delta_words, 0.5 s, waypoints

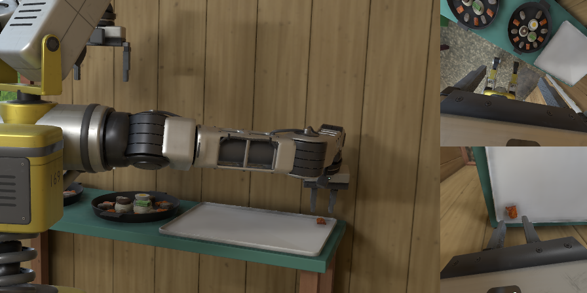R 279 373 1406, 2 93 36, -100 0 7, 35. L -290 50 1369, 0 100 0, 100 0 -7, 110. Base. Camera 422, 1 16 99, 100 -3 0

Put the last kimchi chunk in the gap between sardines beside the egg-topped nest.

R left 1 down 21 cw 1 L right 0 B500500500
